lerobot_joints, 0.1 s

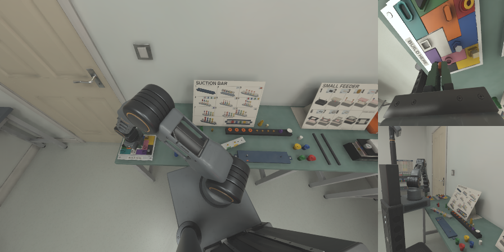R joints -43 47 99 0 34 -14, 405 324 77, 0 0 -100, 84 -54 0, 7. Torso joints 571. Base. Camera 6 146 785, 52 -16 -84, -30 -95 0
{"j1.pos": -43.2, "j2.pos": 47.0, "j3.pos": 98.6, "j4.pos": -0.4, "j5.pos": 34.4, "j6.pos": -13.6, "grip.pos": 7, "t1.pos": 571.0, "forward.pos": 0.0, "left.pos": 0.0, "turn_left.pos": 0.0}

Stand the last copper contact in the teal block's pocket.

{"j1.pos": -47.1, "j2.pos": 55.2, "j3.pos": 84.0, "j4.pos": 0.6, "j5.pos": 40.6, "j6.pos": -18.6, "grip.pos": 0, "t1.pos": 571.1, "forward.pos": -0.1, "left.pos": 0.0, "turn_left.pos": 0.0}
